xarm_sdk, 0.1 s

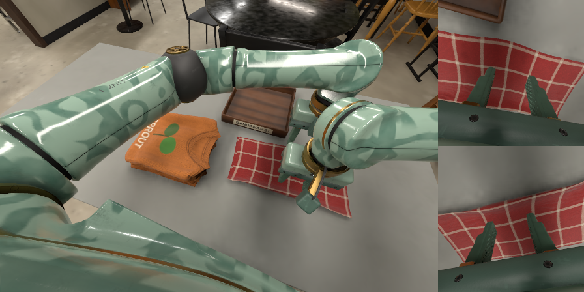R 377 -80 73, 7 1 -100, -7 100 0, 46. L 490 -80 72, -7 -2 -100, 7 -100 1, 46. Base. Camera 175 27 455, 49 21 -84, 39 -92 0
right.set_servo_cartesian([377.4, -80.1, 73.0, 179.7, 4.1, -176.2])
right.set_gripper_position(355)
left.set_servo_cartesian([490.1, -79.7, 72.5, 179.4, 4.3, 4.1])
left.set_gripper_position(355)
base.move(0.0, 0.0, 0.0)

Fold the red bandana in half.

right.set_servo_cartesian([378.1, -80.0, 69.8, 179.7, 4.1, -176.1])
left.set_servo_cartesian([491.1, -78.7, 68.7, 179.3, 4.3, 4.2])
base.move(0.0, 0.1, 0.0)
